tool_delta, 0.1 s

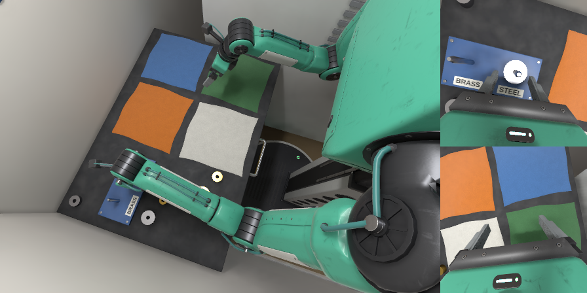R -26 657 497, -41 90 14, 34 1 94, 110. L -312 735 134, -37 92 10, 25 0 97, 68. Base. Camera 1606, 0 96 30, 100 0 0

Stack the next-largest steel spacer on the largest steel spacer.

R500500500 L477487477501500497500 B500500500
